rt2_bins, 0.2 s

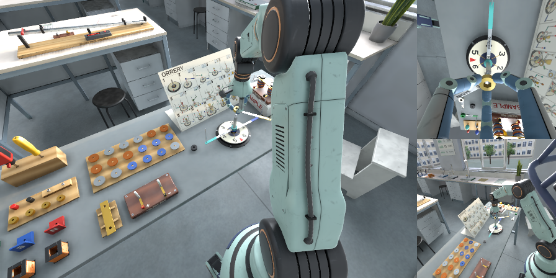R 453 -257 1027, -1 -1 -100, 88 -47 0, 24, tips 0 -18 145, 18 10 145, -18 11 146. Base. Camera 35 168 1541, 52 -34 -78, -55 -84 0

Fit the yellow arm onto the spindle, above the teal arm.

0 129 124 129 127 128 122 239 128 128 128 128 128 128 128 128 128 128 128 128
